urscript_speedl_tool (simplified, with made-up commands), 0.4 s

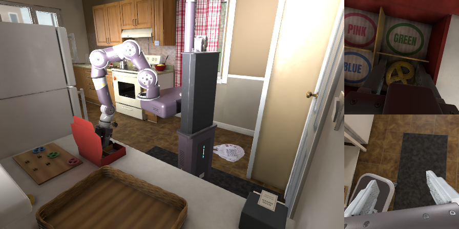R 109 438 1484, -50 85 17, 31 0 95, 94. L -403 548 906, -20 94 -29, -81 0 58, 59. Base. Camera 566, 0 36 93, 100 -1 0

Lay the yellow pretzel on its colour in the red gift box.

right: speedl(in_tool([0.000, 0.000, 0.000, 0.00, 0.00, 0.00]), a=5)
right: rq_move(0)
left: speedl(in_tool([0.025, -0.001, -0.066, 0.00, -0.01, 0.02]), a=5)
left: rq_move(94)
set_base([0.000, 0.000, 0.000])
